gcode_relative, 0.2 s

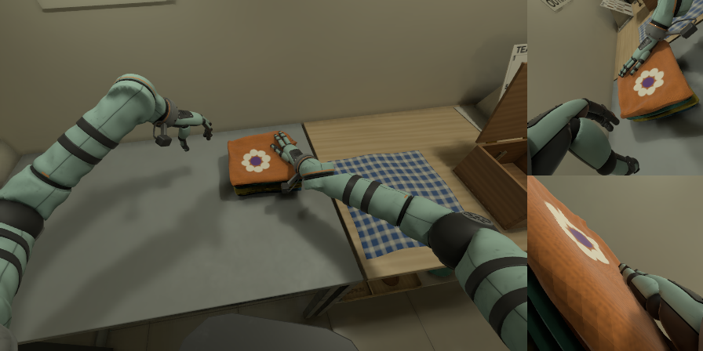R 629 21 38, 41 21 -89, 79 41 46, 25, tips 46 87 63, 22 121 81, 3 129 86. L 550 256 168, 7 9 -99, -79 62 0, 52, tips 12 -7 105, 18 -72 105, 3 -72 105. Base. Head 8 46. Camera 121 12 596, 62 10 -78, 14 -99 -1

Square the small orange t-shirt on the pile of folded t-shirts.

T1 G91 G1 X-0.6 Y-0.4 Z-3.8 A0.0 B0.0 C0.0 S25.1
